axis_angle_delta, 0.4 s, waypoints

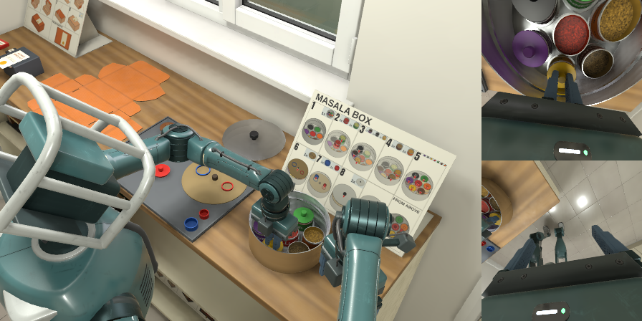R 441 -238 290, 0 0 -100, 0 -100 0, 110. L 474 65 59, 1 -1 -100, 37 -93 1, 15. Base. Camera 86 -553 1035, 31 65 -69, 90 -43 0

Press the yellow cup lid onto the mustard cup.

right position: 0.1 0.0 0.0
left rotation: -0.24 0.97 -0.08 0.2; gripper: 2.8
base: 0.0 0.0 0.0
